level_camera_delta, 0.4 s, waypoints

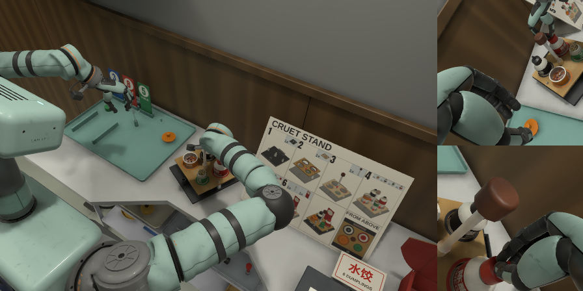R 8 840 726, 0 100 -1, 24 1 97, 0, tips 14 35 102, 17 45 103, 3 49 104. L -291 673 768, 0 100 0, -94 0 -35, 22, tips 13 -22 105, 18 -57 105, 3 -57 105. Base. Camera 1765, 0 74 68, 100 0 0

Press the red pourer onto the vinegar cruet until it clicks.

R500502499499500500500t502520491i499487494m501492497 L499500501500499501501t500500500i500501500m500501500 B500499500
